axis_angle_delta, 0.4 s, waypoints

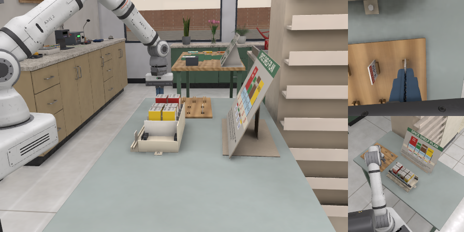R 583 -323 58, 0 0 -100, -19 98 0, 1. Base. Camera -710 -741 418, 92 26 -30, 26 -97 -2

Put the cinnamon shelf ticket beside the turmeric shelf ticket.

position: -5.1 -0.3 4.0; rotation: 0.00 -0.03 -1.00 0.5; gripper: 0.0
base: 0.0 0.0 0.0
